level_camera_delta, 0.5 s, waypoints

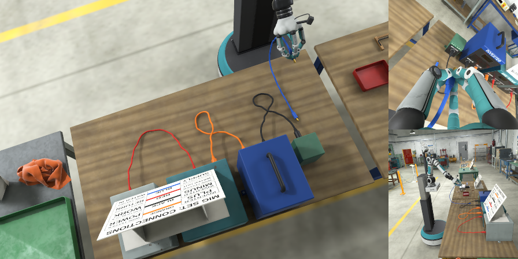R 279 1131 692, 24 64 -73, -96 24 -10, 12, tips 0 -11 146, 9 -2 145, 6 10 146, -10 16 146, -18 -6 145. Base. Camera 1490, -9 94 33, 99 10 0

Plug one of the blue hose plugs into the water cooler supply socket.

R500500500500500500488t500514491i487507491m491482488r507477486l515513490 B500363500
